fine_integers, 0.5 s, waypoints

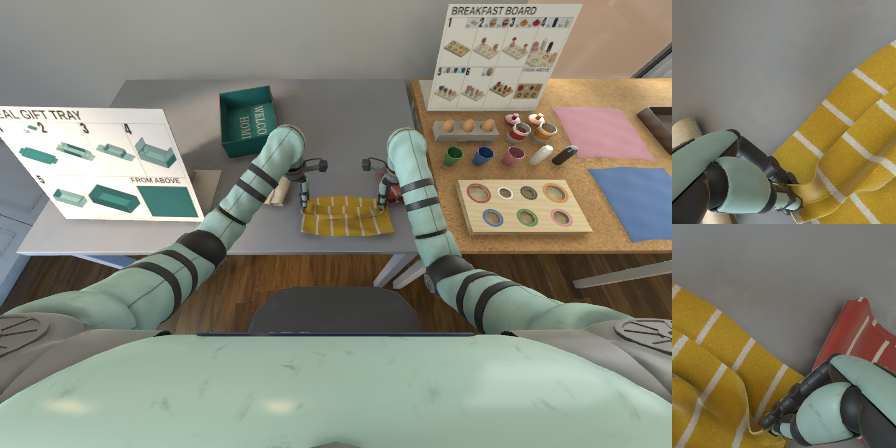R 422 -130 836, -63 16 -76, 74 -19 -65, 0, tips 10 40 103, 18 37 104, 3 43 107. L 430 91 836, -64 -6 -77, -77 -6 64, 0, tips 12 -39 105, 19 -44 106, 4 -40 105. Base. Head 0 60. Camera 96 0 1403, 43 0 -90, 0 -100 0
42151,-12973,83591,-19954,-15520,5679,0,963,4027,10345,1752,3712,10373,271,4304,10673,42964,9083,83561,18786,-17357,-6228,0,1218,-3912,10466,1892,-4352,10594,412,-4020,10501,0,0,0,4,10518

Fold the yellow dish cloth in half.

42614,-12949,83416,-19975,-15520,5670,0,1721,7017,8503,1466,1885,9244,487,2922,9784,43441,9081,83490,18806,-17359,-6221,0,1783,-7313,8455,1428,-1785,9131,416,-2916,9824,-87,-106,-1,1,10517
